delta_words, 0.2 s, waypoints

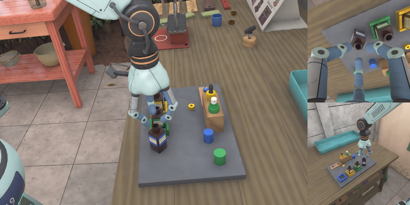R -58 478 574, 0 100 0, 78 0 63, 31, tips 0 -24 147, 20 12 146, -20 12 147. Camera 1423, -7 60 79, 99 12 0

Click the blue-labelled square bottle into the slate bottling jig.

R left 1 down 2 near 1 tipaway 0 open 1t500500500i500500500m499501500
